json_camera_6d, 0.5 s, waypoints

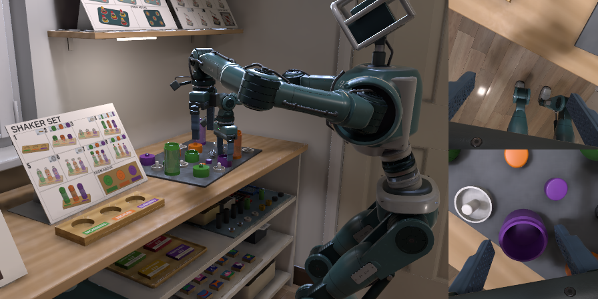R 2 21 1740, -2 96 28, -46 -26 85, 73. L -62 -56 1336, -1 96 28, 32 -26 91, 110. Base. Camera 558, 1 -96 -28
{"right": {"position": [0.002, 0.021, 1.740], "rotation": [-0.890, 0.115, -0.442, -0.456, -0.258, 0.852], "gripper": 0.073}, "left": {"position": [-0.062, -0.056, 1.336], "rotation": [-0.949, -0.101, 0.300, 0.316, -0.262, 0.912], "gripper": 0.110}, "base": [0.000, 0.000, 0.000]}

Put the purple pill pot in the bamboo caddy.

{"right": {"position": [0.002, 0.033, 1.744], "rotation": [-0.890, 0.115, -0.441, -0.456, -0.258, 0.852], "gripper": 0.046}, "left": {"position": [-0.062, -0.056, 1.336], "rotation": [-0.949, -0.100, 0.300, 0.316, -0.262, 0.912], "gripper": 0.110}, "base": [0.000, 0.000, 0.000]}
